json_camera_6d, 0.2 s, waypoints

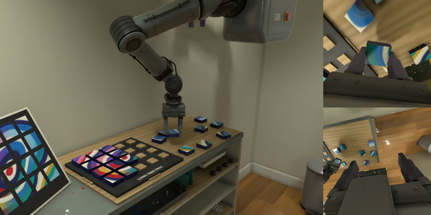R 186 -436 1586, -1 95 30, 66 -22 71, 94. L 48 102 1297, -1 95 31, 100 -2 9, 49. Base. Camera 577, 1 -95 -31
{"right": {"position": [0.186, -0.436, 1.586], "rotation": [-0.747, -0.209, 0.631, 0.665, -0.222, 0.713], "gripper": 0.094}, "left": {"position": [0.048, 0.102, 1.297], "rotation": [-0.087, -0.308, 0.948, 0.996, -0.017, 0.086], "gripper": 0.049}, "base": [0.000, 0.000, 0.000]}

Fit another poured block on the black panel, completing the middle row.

{"right": {"position": [0.186, -0.436, 1.586], "rotation": [-0.747, -0.209, 0.631, 0.665, -0.224, 0.713], "gripper": 0.094}, "left": {"position": [0.018, 0.111, 1.236], "rotation": [-0.663, -0.237, 0.710, 0.749, -0.196, 0.634], "gripper": 0.040}, "base": [0.000, 0.000, 0.000]}
